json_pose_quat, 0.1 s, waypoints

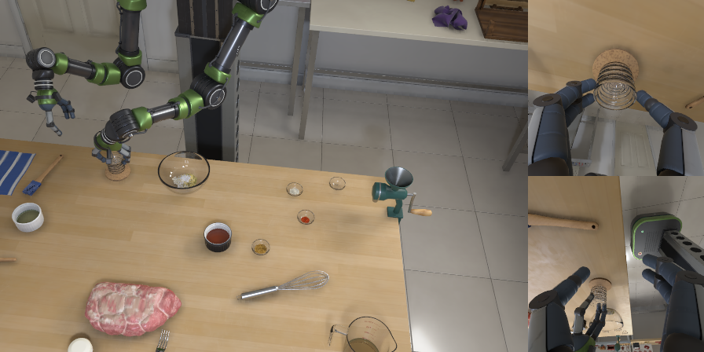R 411 -412 132, 0 26 -97, -100 0 0, 74, tips 0 -46 145, 12 44 146, -12 45 147. L 495 -207 75, -25 -7 -97, 24 -97 1, 56, tips 0 37 145, 12 -35 147, -12 -37 147. Base. Camera 1695 442 1412, -67 -7 -74, -15 99 5
{"right": {"position": [0.411, -0.412, 0.132], "rotation": [0.093, -0.701, 0.701, 0.093], "gripper": 0.074, "thumb": [0.000, -0.046, 0.145], "index": [0.012, 0.044, 0.146], "middle": [-0.012, 0.045, 0.147]}, "left": {"position": [0.495, -0.207, 0.075], "rotation": [0.020, 0.984, 0.120, -0.129], "gripper": 0.056, "thumb": [0.000, 0.037, 0.145], "index": [0.012, -0.035, 0.147], "middle": [-0.012, -0.037, 0.147]}, "base": [0.000, 0.000, 0.000]}

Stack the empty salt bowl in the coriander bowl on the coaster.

{"right": {"position": [0.410, -0.412, 0.132], "rotation": [0.094, -0.703, 0.699, 0.095], "index": [0.012, 0.045, 0.146], "middle": [-0.012, 0.046, 0.147]}, "left": {"position": [0.495, -0.207, 0.080], "gripper": 0.069, "thumb": [0.000, 0.047, 0.145], "index": [0.012, -0.044, 0.147], "middle": [-0.012, -0.045, 0.147]}, "base": [0.000, 0.001, -0.001]}
